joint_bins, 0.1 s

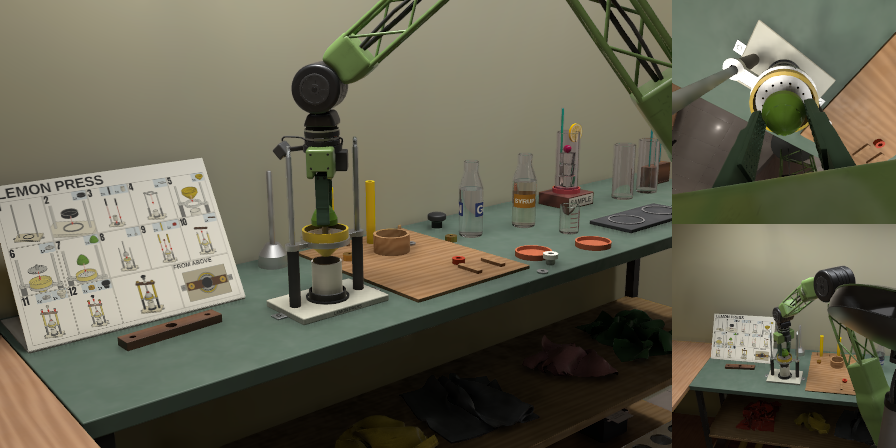R joints -4 30 101 0 50 -6, 821 58 165, 0 0 -100, 19 -98 0, 48. Torso joints 560. Base. Camera 395 1438 536, 27 -93 -25, -96 -27 -3

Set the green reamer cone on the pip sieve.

128 129 129 128 127 128 107 128 128 128 128
